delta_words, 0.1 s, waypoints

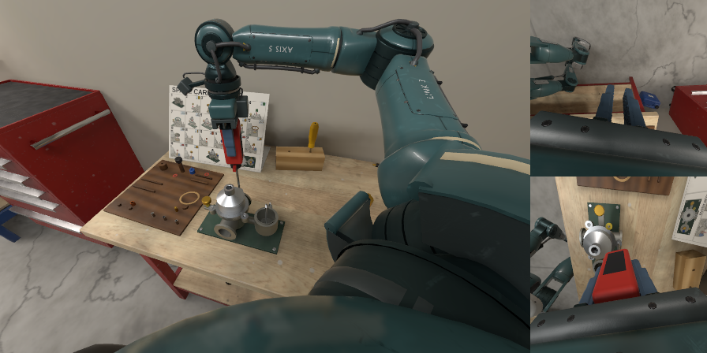R -79 266 404, 2 100 -1, 0 1 100, 42. L -459 230 -45, 0 100 1, -85 -1 53, 16. Base. Head -42 42. Camera 1332, 0 67 74, 100 0 0

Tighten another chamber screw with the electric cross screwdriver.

R down 6 near 1 cw 1 close 10 L right 0 tipaway 0 B500500500 E501500
